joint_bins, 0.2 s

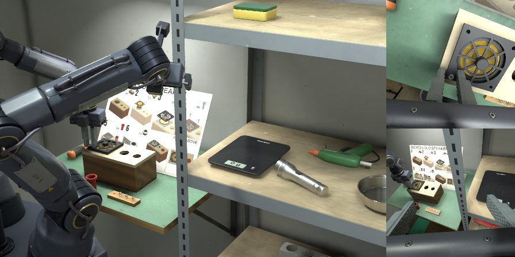R joints 5 -37 -10 105 23 70 128, 298 -283 480, 72 48 -50, 51 -86 -9, 110. L joints 18 34 28 96 -41 62 -130, 483 218 123, 0 0 -100, 36 -93 0, 18. Torso joints 479. Base. Camera -610 -1095 876, 72 57 -39, 62 -79 -2

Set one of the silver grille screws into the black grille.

128 128 128 128 128 128 128 255 128 128 128 129 128 128 128 52 128 128 128 128
